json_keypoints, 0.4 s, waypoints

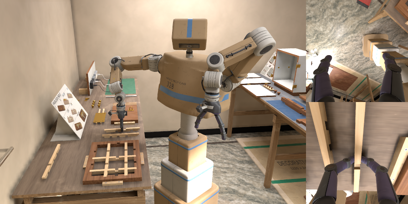R 233 -400 18, 0 0 -100, -58 -81 0, 9, tips 0 -12 145, 0 14 146. L 285 375 309, 0 0 -100, 0 -100 0, 126, tips 0 75 146, 0 -74 147. Base. Camera 1167 1030 849, -61 -71 -35, -76 65 -1
{"right": {"points": [233.3, -400.6, 137.9, 241.3, -388.6, 17.9, 224.6, -412.0, 17.9], "thumb": [0.0, -11.6, 144.6], "index": [0.0, 13.9, 145.8]}, "left": {"points": [285.5, 374.8, 429.5, 285.1, 301.8, 309.5, 285.2, 447.9, 309.5], "thumb": [0.0, 74.6, 146.0], "index": [0.0, -74.1, 146.5]}, "base": [0.0, 0.0, 0.000]}

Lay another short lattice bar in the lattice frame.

{"right": {"points": [232.9, -400.4, 147.5, 239.1, -392.5, 27.5, 227.3, -408.7, 27.5], "thumb": [0.0, 18.1, 126.2], "index": [0.0, -29.4, 114.7]}, "left": {"points": [284.7, 374.4, 429.9, 284.3, 301.2, 309.9, 284.5, 447.3, 309.8]}, "base": [0.0, 0.6, 0.001]}
